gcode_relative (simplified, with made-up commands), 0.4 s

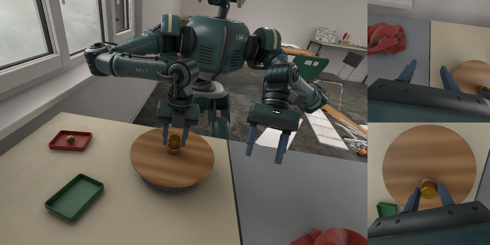R 466 -191 105, 1 -1 -100, 6 100 -1, 44. L 586 17 165, 57 -22 -79, -36 -93 -1, 60. Base. Camera 914 -251 460, -83 15 -54, 10 99 12

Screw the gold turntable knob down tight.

T1 G91 G1 X-0.1 Y-0.1 Z0.0 A0.1 B-0.1 C45.0 S43.7
